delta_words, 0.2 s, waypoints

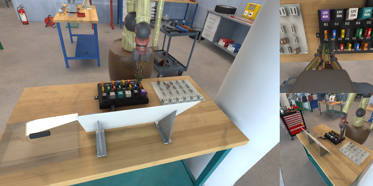R 38 511 821, 1 100 -1, -96 0 -26, 8. Camera 606, 5 61 79, 100 -9 0

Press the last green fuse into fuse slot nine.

R up 1 away 1 tipaway 0 close 8
